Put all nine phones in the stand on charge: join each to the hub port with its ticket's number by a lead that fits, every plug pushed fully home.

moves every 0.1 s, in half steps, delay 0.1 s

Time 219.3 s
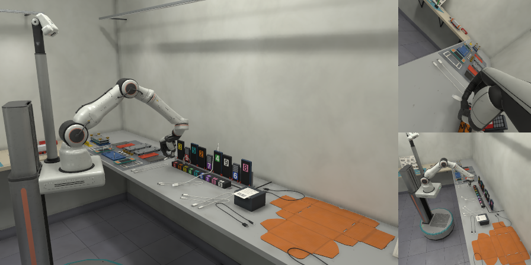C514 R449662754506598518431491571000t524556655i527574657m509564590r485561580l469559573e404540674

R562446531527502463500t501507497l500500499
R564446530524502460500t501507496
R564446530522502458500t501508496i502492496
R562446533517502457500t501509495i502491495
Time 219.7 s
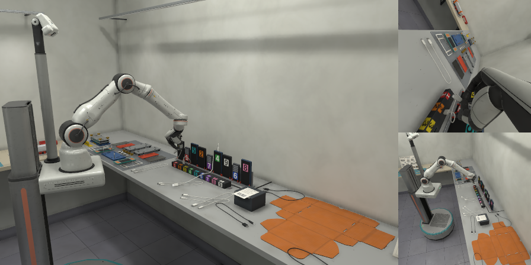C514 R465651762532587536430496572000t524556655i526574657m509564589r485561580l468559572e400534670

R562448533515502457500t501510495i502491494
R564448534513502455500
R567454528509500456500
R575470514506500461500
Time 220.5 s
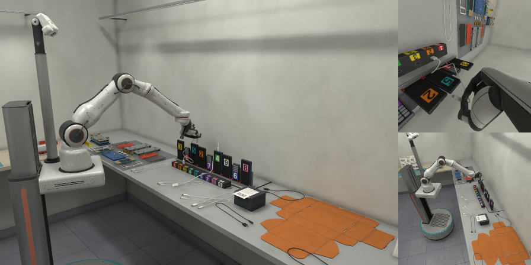C514 R497635770571552546436523573000t525556655i527574657m509564589r485561580l468559572e401534670

R519510481t501507496i501493496
R508502489t501507497i501494496
R503502493500502498500t500505497i500495497
Rl501500501
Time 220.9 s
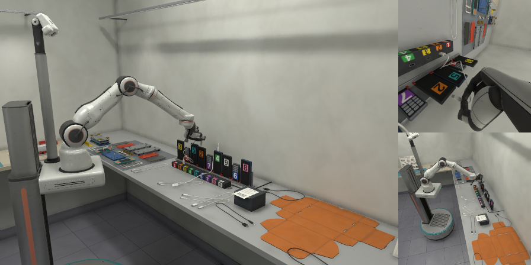C514 R503638766572552547436523573000t525556655i527574657m509564589r485561580l468559572e405537669

Rm500500501
hold
hold
R499498496
hold
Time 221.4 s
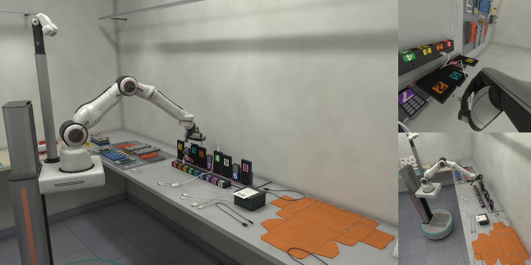C514 R503638766572551546437523574000t524556655i526574657m509563590r485561580l469559573e405537669

hold
hold
R498500502502500500500
R501504504504500499500
R501506506504500497500
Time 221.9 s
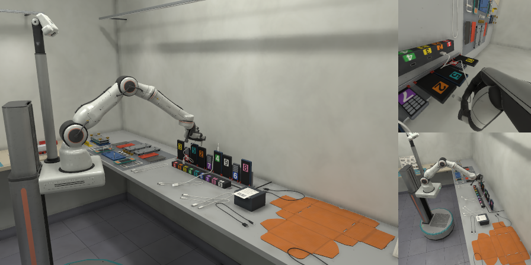C514 R503638766572551546437523574000t524556655i526574657m509563590r485561580l469559573e405538669

R503504506504500497500
R501504506
R501504504
R501504504
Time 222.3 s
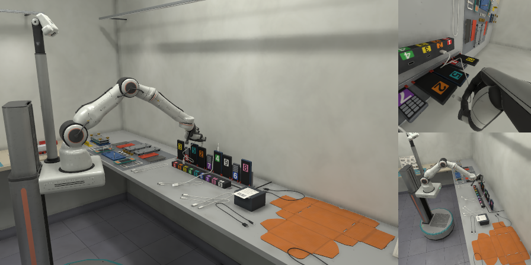C514 R504640768573549547437522574000t524556655i526574657m509563590r485561580l469559573e406539670

R503504504
R501502504
R500500502
hold
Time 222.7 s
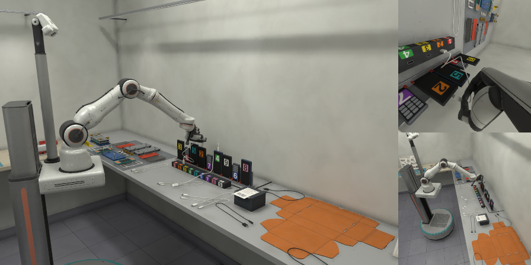C514 R505641769573549547437522574000t524556655i526574657m509563590r485561580l469559573e407541671

R500498500502498498500
R495500495513496490500
R490502487523494480500
R489504480528494475500t501506497
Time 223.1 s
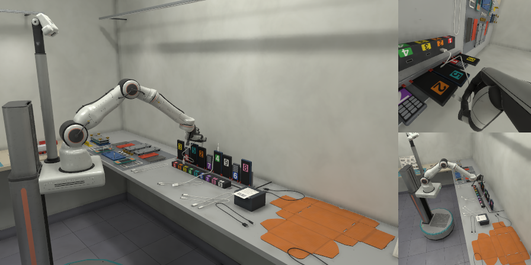C514 R504641770574545550436521574000t524556655i526574657m509563590r485561580l469559573e407541671

R491506479530492475500t501507497i501494497
R493508481530492475500t502508496i502493496m500501499
R493508481529494477500t502509496i502492496
R495508483525498490500t502510495i502491495l501500500
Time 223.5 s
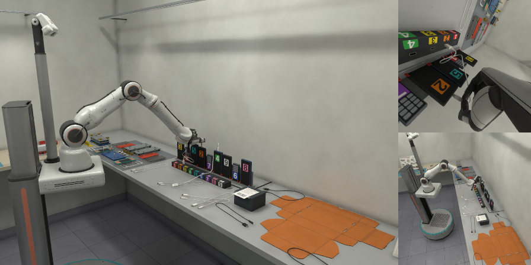C514 R503640767577519561436517575000t523556655i527574657m509564590r485561580l469559573e410544669

R501508484523500506500
R506506487522498513500i501490494
R506508489518498513500t502510495
R503506491511500508500
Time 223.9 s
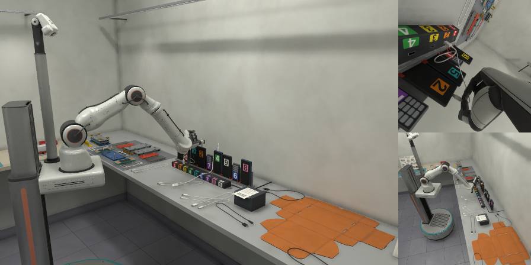C514 R503640765576509565435503576000t523556655i527574657m509564589r485561580l469559572e415550668

hold
hold
hold
hold
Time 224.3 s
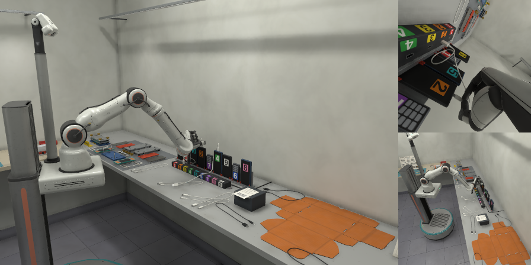C514 R503640764576508565435497576000t523556655i526574657m509564589r485561580l469559572e416552668

R498500498
R498494498
R498488498
R500486498t502509495i501492495
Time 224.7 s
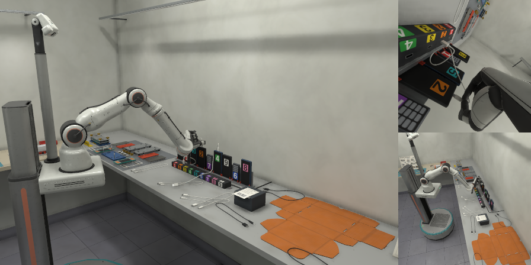C514 R503640764576508565435497576000t523556655i526574657m509564589r485561580l469559572e416552667

R498488500494506499500t502506497i501494497l500500499
R496492503488514498500t502505497i501495497
R495492505483518497500t502506497l501500500
R495496505482518499500t502507497i501494497
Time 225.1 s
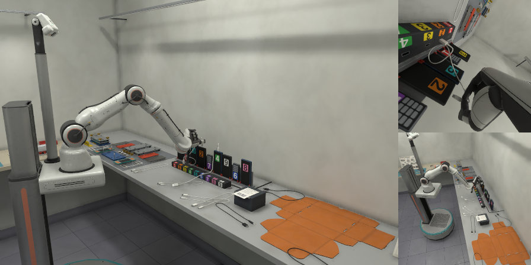C514 R503638765579510561439501579000t523556655i526574657m509564589r485561580l468559572e413548668

R497496505482518499500t502508496i502493496
R496496503482518499500t502509496i502492496
R496494503482516499500t502510495i502491495
R495494505482516499500
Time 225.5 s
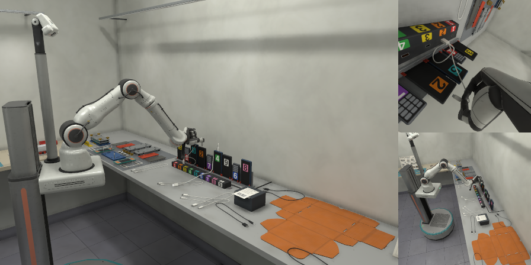C514 R503638765586516548450513585000t524556655i527574657m509564589r486561580l469559572e406541671

R497494505482518499500
R495496505484518499500
R495496505486516498500
R496496503486514498500
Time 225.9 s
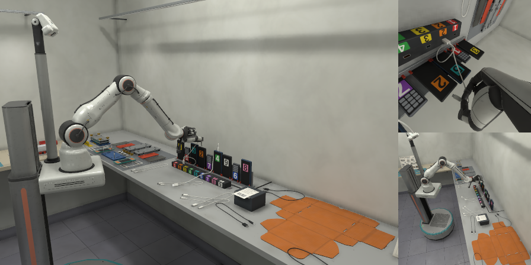C514 R503638766592521535461525588000t524556655i528574657m509564589r486561580l469559572e400536674

R496496503490508500500
R498498500494504501500
Rt501509495i500492495
R500496498500502500500t501506497i500494497
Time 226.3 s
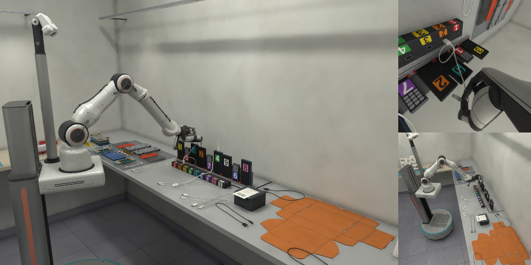C514 R503638766594523527467533588000t524556655i528574657m509564589r485561580l469559572e397534675

R497496496t501505497i500495497
Rm500499501
Rl500500501
hold
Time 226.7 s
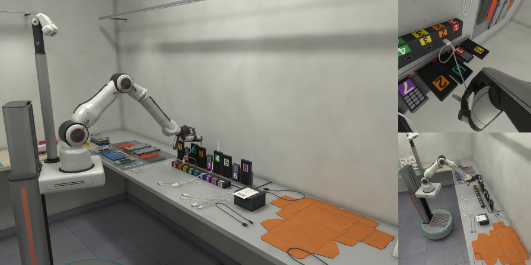C514 R503638766594523526468533589000t524556655i527574657m509563590r485561580l469559572e397534676

R500498498
hold
R500494498502500500500
R501482494507502505500
R503470491514502512500
R504466489519504517500t501506497
R506472489522504521500
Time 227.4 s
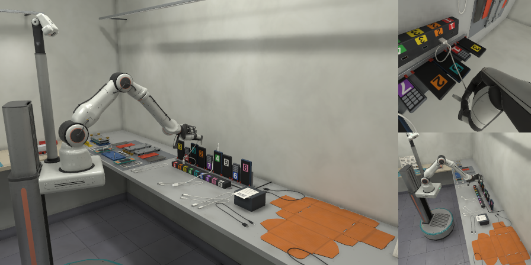C514 R503635766593525526467527591000t524556655i527574657m509563590r485561580l468559573e397533674

R508482487526504522500t501507497i501494497l501500500
R510492486526506524500t502508496m500501500
R508504487526506524500t502509496i502492496
R506512487523506521500t502510495i502492495
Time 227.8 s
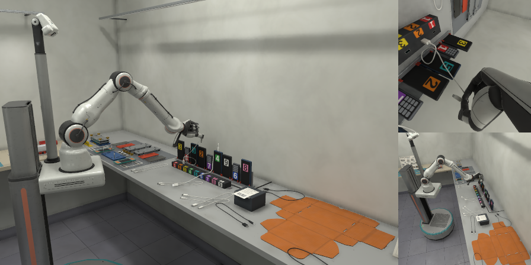C514 R504632764589536528468505595000t524556655i527574657m509563590r485561580l469559573e398532671

R504520489519504515500i502491495
R505522491514502512500m500500499
R503516493509502507500t501509495i501492495
R501508494507502503500t501506497i500494497l500500499
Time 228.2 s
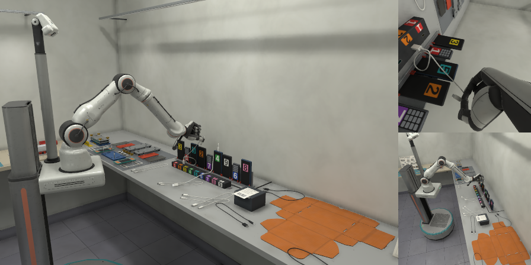C514 R506636762585544531472487595000t524556655i528574657m509564589r485561580l469559573e402535670

Rt501505497i500495497l501500500
R498498498m500500501
hold
hold
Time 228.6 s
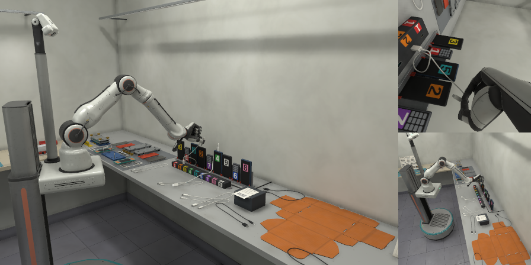C514 R506638762584544531473484595000t524556655i527574657m509564589r485561580l469559572e403536670

hold
R498498500495496495500
R497500505489492492500
R495500507486492488500t501506497
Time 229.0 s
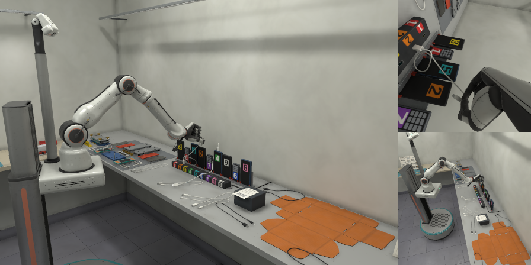C514 R506638762585543532471487595000t524556655i527574657m509564589r485561580l469559572e403536670

R495500505486492488500t501507497i501494497
R495500505486492488500t501508496i501493496
R495500505486492490500t502509496
R495500505486492490500t502510495i502492495
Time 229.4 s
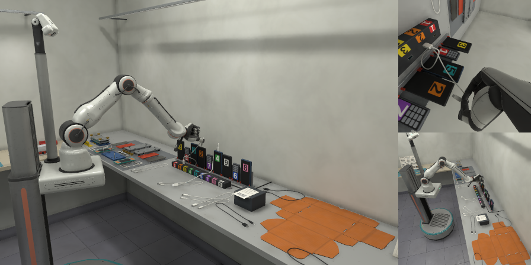C514 R505639764586539532465500594000t524556655i527574657m509564589r485561580l469559572e402536671

R495500505488492488500i502491495
R495500505488492488500m500500499
R495502505486492490500
R495500507486492490500
